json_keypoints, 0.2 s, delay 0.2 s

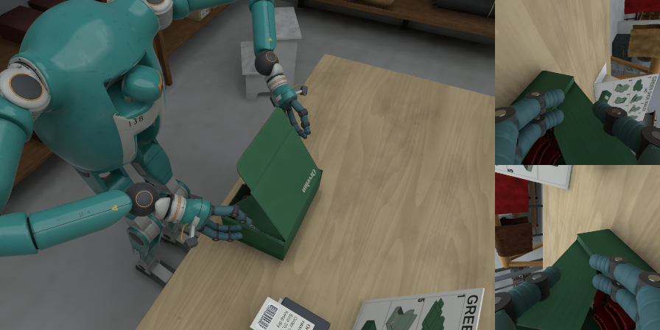R 555 -175 945, 75 43 -50, -44 -24 -87, 30, tips 0 -26 145, 12 20 147, -12 23 146. L 560 182 949, 74 -45 -49, 42 -25 87, 29, tips 0 24 146, 12 -21 147, -12 -22 147. Base. Camera 795 -555 1674, -33 57 -75, 88 48 -1
{"right": {"points": [465.0, -226.5, 1004.6, 566.0, -168.4, 966.4, 544.0, -180.7, 922.9], "thumb": [0.0, -25.6, 145.4], "index": [11.5, 20.3, 146.5], "middle": [-11.5, 23.2, 146.3]}, "left": {"points": [470.6, 236.4, 1008.2, 570.2, 176.0, 970.5, 549.7, 188.0, 928.2], "thumb": [0.0, 24.1, 145.9], "index": [11.5, -21.5, 146.9], "middle": [-11.5, -21.8, 146.8]}, "base": [0.0, 0.0, 0.000]}

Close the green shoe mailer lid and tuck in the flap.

{"right": {"points": [465.5, -226.6, 1005.3, 567.0, -168.6, 967.8, 544.4, -181.3, 922.8], "thumb": [0.0, -25.9, 145.4], "index": [11.5, 23.6, 146.5], "middle": [-11.5, 23.7, 146.3]}, "left": {"points": [470.9, 235.8, 1007.9, 571.2, 175.0, 971.5, 549.3, 187.9, 926.5], "thumb": [0.0, 25.3, 146.2], "index": [11.5, -23.5, 146.9], "middle": [-11.5, -23.6, 146.8]}, "base": [0.1, 0.0, 0.000]}
